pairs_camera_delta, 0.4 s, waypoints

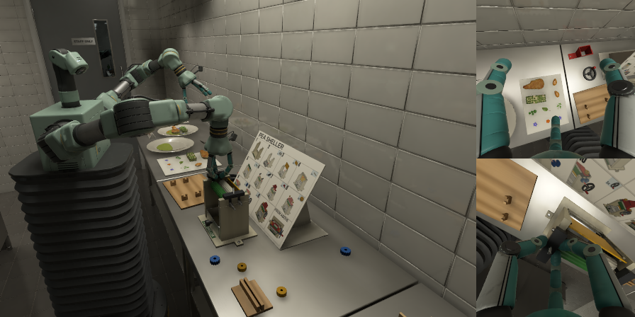R -71 56 1066, -4 90 44, 43 41 -80, 17, tips 0 -23 147, 10 8 145, -12 7 144. L -189 -308 1529, 59 76 28, 60 -17 -78, 142, tips 0 82 147, 71 -41 147, -71 -41 147. Base. Camera 618, -2 -93 -37

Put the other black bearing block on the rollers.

R: position x=+0 y=+5 z=+2 grip=-15 thumb thumb_x=+0 thumb_y=+14 thumb_z=-6 index index_x=-1 index_y=-10 index_z=-3 middle middle_x=-2 middle_y=-7 middle_z=-1 | L: position x=+0 y=+0 z=+0 | base forward=+0 left=+0 turn_left=+0.0
